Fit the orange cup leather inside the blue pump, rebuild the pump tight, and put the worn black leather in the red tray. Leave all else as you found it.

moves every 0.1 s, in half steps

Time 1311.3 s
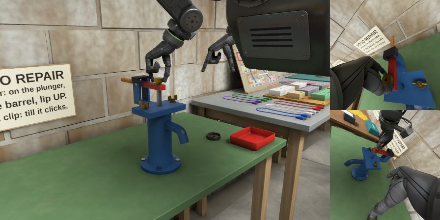C516 R544529464500600500401500512060t512490603i513588604m505536562r492534555l482533550e640474464 L494533445500600500595500468016t512481605i512443606m505464562r492466555l482467550e473445393

L499500498500532500500t501486496i502514495m500500497l501500498
L499500498500576500500t501485496r500500497
L498498496500614500500t501484496m500500497l501500498e427506433
L500498494500634500500i502512497r500500498l501500498e400534409
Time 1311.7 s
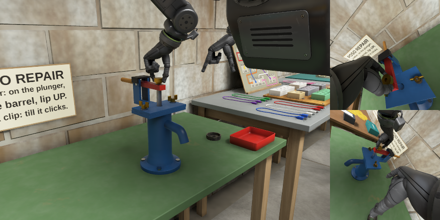C516 R544529464500600500401500512060t512490603i513588604m505536562r492534555l482533550e641474464 L494533445500600499578500437014t513480604i513445604m505463559r492466553l483467548e468444388

L500498494500640500500m500500497r500500498e390558396
L498498496502642499500r500500498l500500498e404562397
L497500497502632499500e433546417
L497500497504614498500t501486497i502514496m500500498r500500498l500500498e460522441
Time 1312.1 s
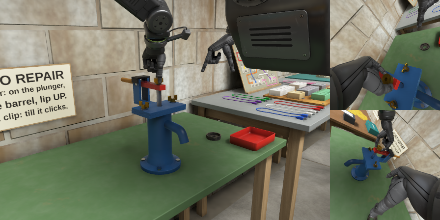C516 R543529464500600500401500512060t512490603i513588604m505536562r492534555l482533550e641474464 L494533445499600498508498400013t513479604i513444605m505463556r492467550l483467545e452453372

L498500496504600498500
L497498499504590498500e497492488
L496498502504584498500t499487497m500499498r500499499l500499499
L496498502502580499500
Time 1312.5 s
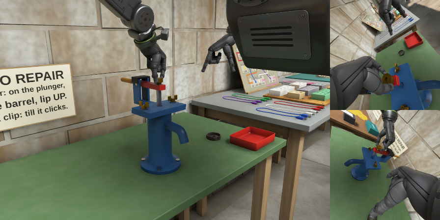C516 R544529464500600500401500512060t512490603i513588604m505536562r492534555l482533550e641474464 L494533445499600499454499411013t514479604i514444605m505463554r492466549l482467544e450453368

L497500499501580497500
L498500496499596498500t500488497i501513496r499499499l500499500
L498500496499616498500e500590532
L499500498500632496500t500489497i501513496
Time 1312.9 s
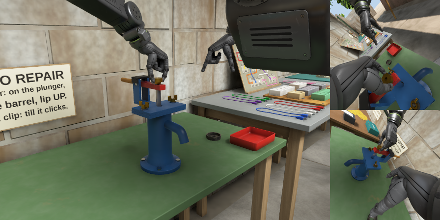C516 R544529464500600500401500512060t512490603i513588604m505536562r492534555l482533550e641474464 L493533445498600500415498448013t513478604i513443605m505462553r491465548l482466543e447468369

L501500497500638496500r500499499l500499499e539558585
L501498497500606496500t500488497i502516496
L501498497t500490497i502513496
L501498497499522498500t500495499i501505499
